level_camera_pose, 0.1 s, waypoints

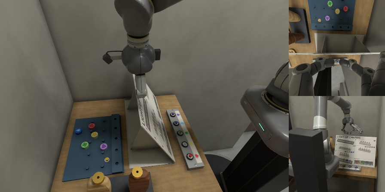R -5 340 445, 3 99 12, -14 -11 98, 12, tips 0 -19 158, 30 125 157, 0 16 160, -30 125 157. Base. Camera 1451, 3 64 77, 100 -4 0
R499585361503599512486489598012t500500500i500500500m500500500r500500500 B500500500

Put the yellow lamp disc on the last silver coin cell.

R483595350497599513475487596012
